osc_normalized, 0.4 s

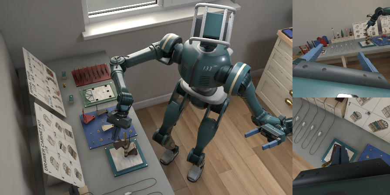R 642 -145 188, 54 9 -84, 18 -98 0, 3. L 319 435 287, 86 -51 -7, -49 -77 -41, 110. Base. Camera 1294 454 1411, -58 -38 -73, -58 82 4

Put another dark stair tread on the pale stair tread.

[0.000, 0.000, -0.034, 0.006, 0.008, -0.001, 0.91, 0.000, 0.000, 0.000, 0.000, 0.000, 0.000, -1.00, 0.000, 0.000, 0.000]
